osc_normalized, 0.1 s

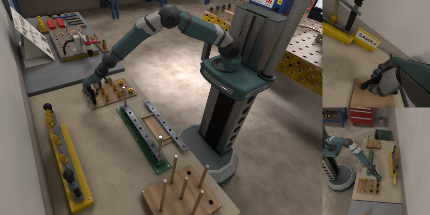R 684 -332 81, 0 0 -100, 87 -49 0, 16, tips 15 31 124, 24 61 125, 6 61 126. Base. Camera 881 586 837, -43 -59 -69, -83 55 5

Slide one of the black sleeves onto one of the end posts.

[-0.010, 0.054, 0.107, 0.000, 0.000, 0.021, 0.99, 0.000, 0.000, 0.000, 0.000, 0.000, 0.000, 0.000, 0.000, 0.000, 0.000, 0.000, 0.000]
